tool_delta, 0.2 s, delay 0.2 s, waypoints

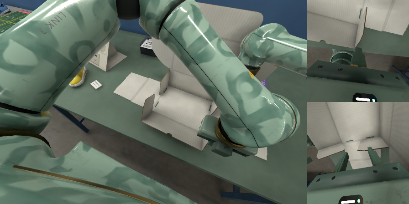R 265 375 275, -7 99 -13, 44 15 89, 59. L 178 369 111, 12 99 12, 89 -5 -46, 0. Base. Head 25 55. Camera 502, 0 82 57, 100 0 0

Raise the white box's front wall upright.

R500503507500500500501 L479500504499491499500 B500500500 E499500
